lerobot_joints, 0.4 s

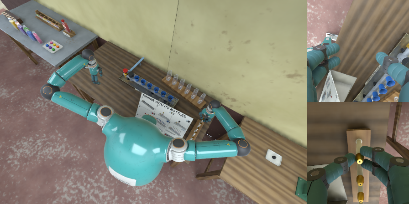R joints 79 90 -75 112 -85 76 -40, 415 -364 122, 0 0 -100, -18 -98 0, 7, tips 0 -12 146, 12 11 147, -12 12 147. L joints 87 122 -61 114 -64 97 32, 298 470 315, 0 0 -100, 97 24 0, 56, tips 0 37 145, 12 -36 147, -12 -36 147. Torso joints 469. Base. Camera -178 -160 1219, 45 18 -88, 41 -91 3
{"right_j1.pos": 79.4, "right_j2.pos": 90.1, "right_j3.pos": -74.5, "right_j4.pos": 112.1, "right_j5.pos": -85.0, "right_j6.pos": 76.2, "right_j7.pos": -39.7, "right_grip.pos": 5, "right_thumb_x.pos": 0.0, "right_thumb_y.pos": -12.4, "right_thumb_z.pos": 145.9, "right_index_x.pos": 11.5, "right_index_y.pos": 11.2, "right_index_z.pos": 147.3, "right_middle_x.pos": -11.5, "right_middle_y.pos": 11.7, "right_middle_z.pos": 146.8, "left_j1.pos": 86.9, "left_j2.pos": 121.6, "left_j3.pos": -61.0, "left_j4.pos": 114.4, "left_j5.pos": -64.1, "left_j6.pos": 97.1, "left_j7.pos": 31.8, "left_grip.pos": 44, "left_thumb_x.pos": 0.0, "left_thumb_y.pos": 37.1, "left_thumb_z.pos": 145.3, "left_index_x.pos": 11.5, "left_index_y.pos": -36.0, "left_index_z.pos": 146.5, "left_middle_x.pos": -11.5, "left_middle_y.pos": -35.9, "left_middle_z.pos": 146.5, "t1.pos": 469.2, "forward.pos": 0.0, "left.pos": 0.0, "turn_left.pos": 0.0}

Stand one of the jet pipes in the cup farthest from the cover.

{"right_j1.pos": 79.4, "right_j2.pos": 90.1, "right_j3.pos": -74.5, "right_j4.pos": 112.2, "right_j5.pos": -85.0, "right_j6.pos": 76.2, "right_j7.pos": -39.6, "right_grip.pos": 0, "right_thumb_x.pos": 0.0, "right_thumb_y.pos": -9.3, "right_thumb_z.pos": 144.9, "right_index_x.pos": 11.5, "right_index_y.pos": 7.8, "right_index_z.pos": 146.3, "right_middle_x.pos": -11.5, "right_middle_y.pos": 10.3, "right_middle_z.pos": 146.6, "left_j1.pos": 86.9, "left_j2.pos": 121.6, "left_j3.pos": -61.0, "left_j4.pos": 114.4, "left_j5.pos": -64.1, "left_j6.pos": 97.1, "left_j7.pos": 31.8, "left_grip.pos": 45, "left_thumb_x.pos": 0.0, "left_thumb_y.pos": 37.4, "left_thumb_z.pos": 145.4, "left_index_x.pos": 11.5, "left_index_y.pos": -36.1, "left_index_z.pos": 146.5, "left_middle_x.pos": -11.5, "left_middle_y.pos": -36.0, "left_middle_z.pos": 146.5, "t1.pos": 469.2, "forward.pos": 0.1, "left.pos": 0.1, "turn_left.pos": 0.0}
